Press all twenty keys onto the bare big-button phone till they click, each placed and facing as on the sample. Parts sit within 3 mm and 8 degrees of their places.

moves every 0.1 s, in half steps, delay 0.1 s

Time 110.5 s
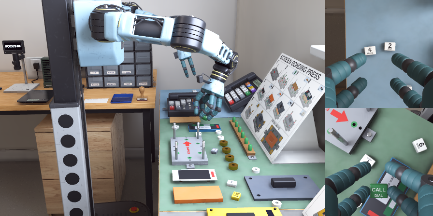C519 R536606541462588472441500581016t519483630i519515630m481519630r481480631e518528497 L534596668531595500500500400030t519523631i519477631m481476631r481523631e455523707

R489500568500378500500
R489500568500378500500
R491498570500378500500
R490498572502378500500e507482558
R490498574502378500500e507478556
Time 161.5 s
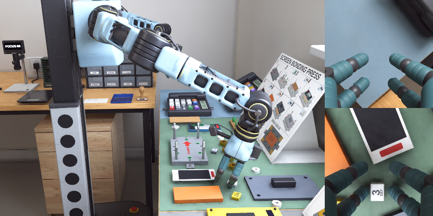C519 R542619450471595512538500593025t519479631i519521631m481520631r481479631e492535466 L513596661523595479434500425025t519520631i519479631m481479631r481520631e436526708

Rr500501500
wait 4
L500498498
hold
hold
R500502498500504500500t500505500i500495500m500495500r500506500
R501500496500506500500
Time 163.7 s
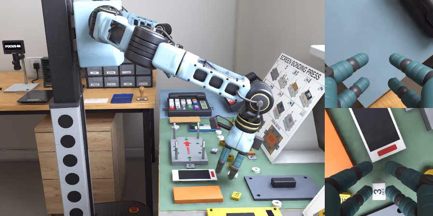C519 R542608453471595511535500594014t519485631i519515631m481516632r481484631e486530462 L514596662523595480435500424025t519520631i519479631m481479631r481520631e435526708

R479430632500448500500m500496499r500504499
R477462651500440502500
R477484659500436502500e513492505
R478494663500434502500m500496498
R478498665502434502500r500505499
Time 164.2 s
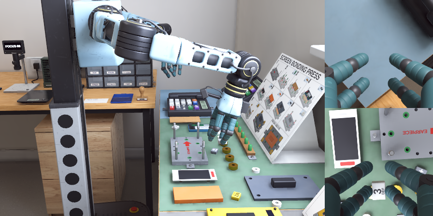C519 R538599481469595498496501600014t519485631i519515631m481516632r481484631e484527461 L514596662524595480436500424025t519520631i519479631m481479631r481520631e435526708

R478498665502434502500 L498500500
R478500665502434502500
R478500665502434502500r500505498
R480500665502434502500e585508565
R480500665502434500500m500495498r500505498
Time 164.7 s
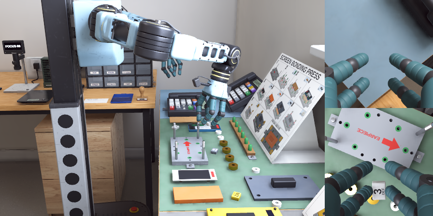C519 R534599514473595484452500588014t519485631i519515631m481516631r481484631e497529469 L514596662524595480436500424025t519520631i519479631m481479631r481520631e435526708

R480498663502434500500r500505498
R480498665502434500500
R482500664502434502500
R482500664502434500500r500506498e576510636
R484500664502436500500e563508643
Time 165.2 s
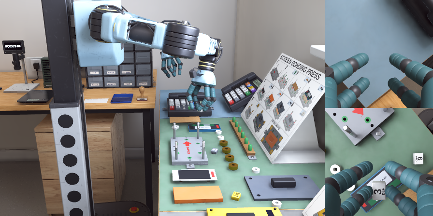C519 R532599547482595474417500556014t519485631i519515631m481516631r481484631e515532491 L514596662524595480436500424025t519520631i519479631m481479631r481520631e435526708

R482500664502436500500m500494498e551506652
R482504666502434500500e536510660
R484510666502434500500e521512663
R487526649502440500500e506516651
R489552622502452500500e492526627
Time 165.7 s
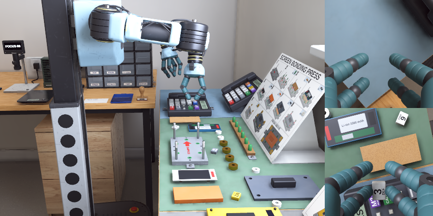C519 R529601580495595468401500514014t519485631i519515631m481516631r481484631e523533523 L514596662524595480436500424025t519520631i519479631m481479631r481520631e435526708

R492562580502468500500e487530585
R495554542m500493498e488524548
R497534515r500507498
hold
hold
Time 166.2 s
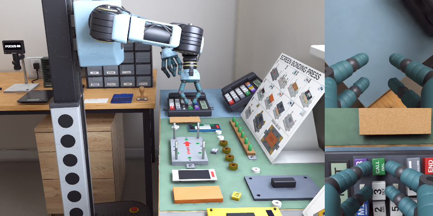C519 R529610591499595468400500500014t519485631i519515631m481516631r481484631e521538535 L514596662524595480435500424025t519520631i519479631m481479631r481520631e435526708

hold
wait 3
R499500496
R499500494m500492498
hold
hold
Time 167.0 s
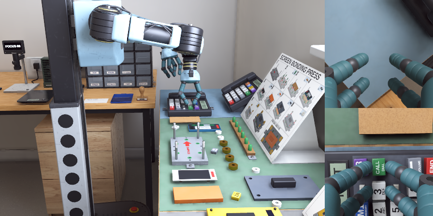C519 R529610591500595469400500500014t519485631i519515631m481515631r481484631e521538534 L514596662524595480435500424025t519520631i519479631m481479631r481520631e435526708

Rr500508498
hold
hold
hold
R498502498498500500500t500491500i500508500m500502498r500499498
R498504500497500503500m500503498r500497498
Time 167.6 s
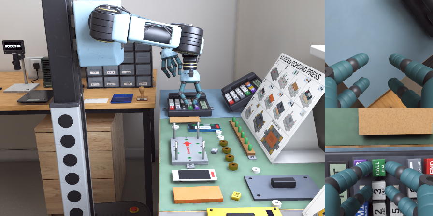C519 R529610591500595469400500501015t519485631i519515631m481515632r481484632e521538534 L514596662524595480436500424025t519520631i519479631m481479631r481520631e435526708

Rm500504498r500496498
Rm500504499r500495499
Rm500505501r500495501
Rr500496501
R499486496m500503501r500497501
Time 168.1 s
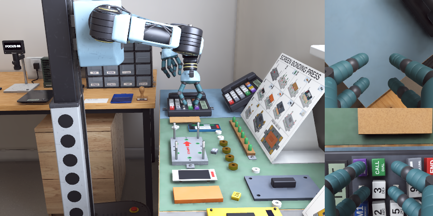C519 R529611591498594467400498501031t519476631i519523631m481521630r481479630e521538535 L514596662524595480436500424025t519520631i519479631m481479631r481520631e435526708

R495474489500494498500
R482472449496470499500
R467478401491442498500
R452486361487418495500
R446492344484408493500
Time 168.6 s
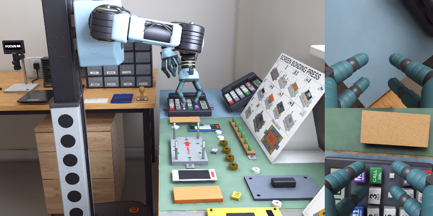C519 R526607582506594465402500482031t519476631i519523631m481523631r481477631e523534524 L514596662524595480435500424025t519520631i519479631m481479631r481520631e435526708

R443500341484406491500e496458382
R443512347486408493500e486458386
R450538370488422492500
R459562401491440496500
R472568439493464497500
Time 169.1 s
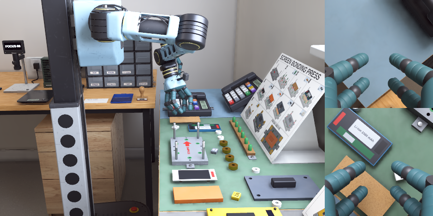C519 R516609553533589469431501428031t519476631i519523631m481523631r481477631e521528503 L514596662524595480436500424025t519520631i519479631m481479631r481520631e435525708

R485556469
R493534489
R497514497500498500500
R498504498
hold
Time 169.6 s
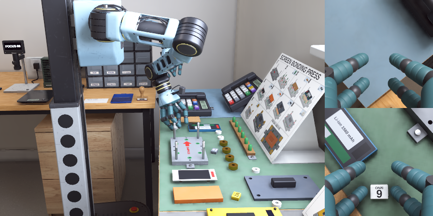C519 R514618547537588471439500421031t519476631i519523631m481523631r481477631e520531503 L514596662524595480435500424025t519520631i519479631m481479631r481520631e435525708

hold
R498500498t500506500i500495500m500496501r500504501
hold
Rm500496500r500505500
Rt500503499i500495499m500496499r500505499
